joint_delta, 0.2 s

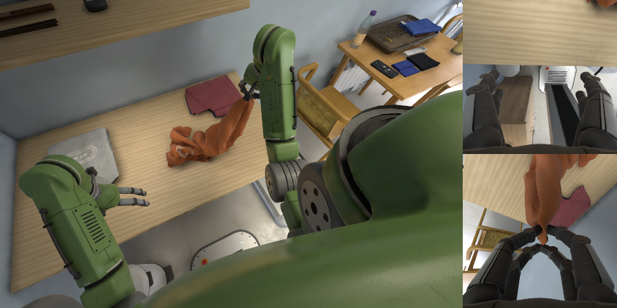R joints 15 -20 81 72 127 138 76, 525 -321 341, 41 -12 -90, 75 60 26, 2, tips 18 -3 147, 18 15 147, -18 4 147, -18 -4 147. L joints 5 -56 91 80 114 155 -161, 360 220 231, 0 0 -100, 0 -100 0, 126, tips 18 74 147, 18 -74 147, -18 -74 147, -18 74 147. Torso joints 787. Base. Head -25 62. Camera 91 -29 835, 43 -20 -88, -43 -90 0

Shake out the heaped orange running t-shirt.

R463513517525490509518498t500535474i500451463m500453458r500547458 L500500500501500500500500 B500500500
